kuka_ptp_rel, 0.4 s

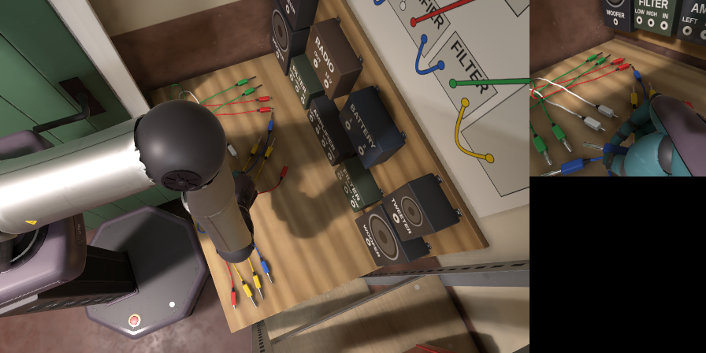R joints 12 71 -13 103 -89 -64 62, 433 30 56, -31 56 -77, 88 48 0, 1, tips 16 36 125, 16 59 126, 6 45 63, -10 43 56, -22 42 51. Torso joints 840. Base. Camera 404 -233 892, 15 27 -95, 92 -38 4

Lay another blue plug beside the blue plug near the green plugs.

PTP_REL {A1 -3.14, A2 2.65, A3 -2.25, A4 -6.25, A5 -11.87, A6 -4.46, A7 -0.28}
GRIP(0.0)
